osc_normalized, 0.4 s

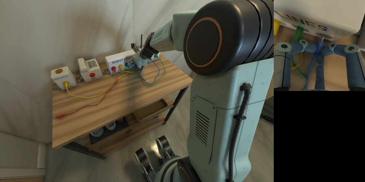R 609 -61 29, 54 16 -83, -11 -96 -26, 8, tips 0 -15 132, 5 9 130, -9 7 130. Base. Camera 90 177 460, 56 -28 -78, -44 -90 0

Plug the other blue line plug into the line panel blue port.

[0.020, -0.007, 0.028, -0.001, -0.170, -0.031, 1.00, 0.000, 0.007, -0.001, -0.015, -0.005, -0.003, 0.009, -0.003, 0.002, 0.000, 0.000, 0.000]
